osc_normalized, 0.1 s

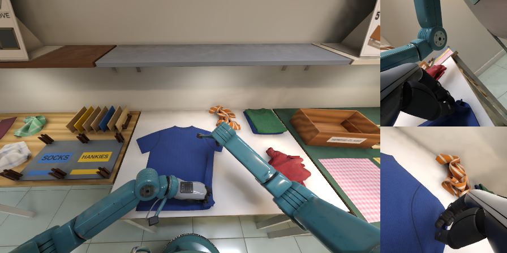R 550 -153 806, 1 0 -100, 91 -42 0, 12, tips 12 42 123, 22 59 125, 4 78 125. L 288 -54 823, 0 -41 -91, -4 91 -41, 0, tips 14 -40 125, 23 -51 126, 3 -51 126. Base. Head -1 46. Camera 158 -2 1341, 70 -1 -72, -2 -100 0

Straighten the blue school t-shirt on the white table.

[0.015, -0.003, 0.017, -0.001, -0.001, 0.097, 0.07, 0.011, -0.006, -0.001, -0.006, 0.007, 0.000, 0.000, 0.000, 0.000, 0.000, 0.000, 0.000, 0.000, 0.000, 0.000, 1.00, 0.000, 0.000, 0.000, 0.000, 0.000, 0.000, 0.000, 0.000, 0.000, 0.000, 0.000, 0.000, 0.000, 0.000]
